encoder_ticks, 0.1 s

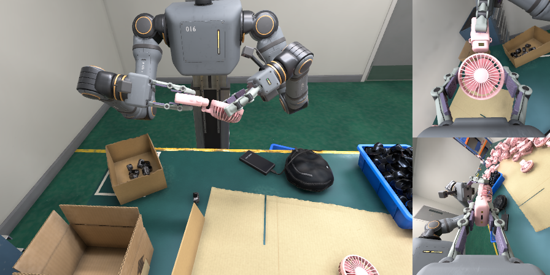R joints 34 3 103 86 -100 15, 498 -9 384, -3 97 -22, 52 -17 -83, 23. L joints 18 26 129 73 -80 129, 492 86 350, 45 -80 -40, -85 -25 -47, 84. Torso joints 726. Camera 992 96 660, -78 -10 -62, -8 100 -5
2437,2085,3223,3023,912,2222,23,2255,2346,3520,2884,1133,3512,84,726

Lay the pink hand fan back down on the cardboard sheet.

2435,2075,3227,2995,903,2220,14,2214,2370,3469,2986,1221,3405,74,726
